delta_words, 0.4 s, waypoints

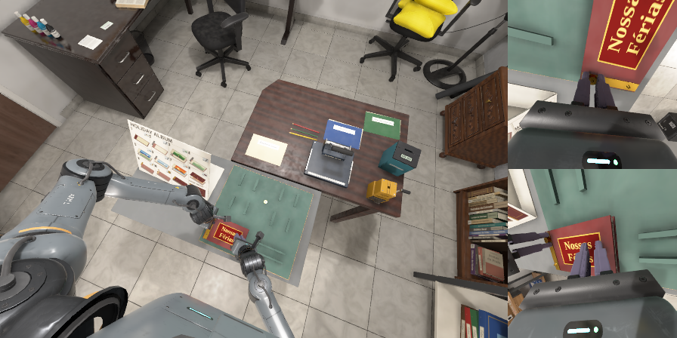R -70 926 24, -30 84 45, 82 47 -32, 13. L -193 930 107, 0 100 0, -33 0 -94, 14. Base. Camera 979, 0 93 36, 100 0 0

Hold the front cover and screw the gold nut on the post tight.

R right 1 down 3 near 1 tipaway 0 open 1 L left 1 near 1 cw 10 open 13 B500500500
